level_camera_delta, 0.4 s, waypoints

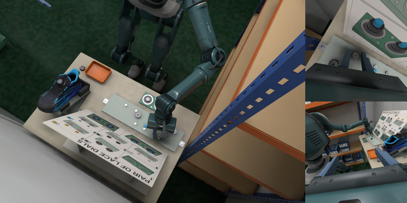R -386 768 748, 81 22 -54, -55 -2 -83, 110. L 43 983 192, -8 91 -41, -98 1 20, 30. Base. Camera 1015, 1 94 34, 100 -1 0

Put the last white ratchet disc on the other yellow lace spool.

L500500500500500500483 B500500500
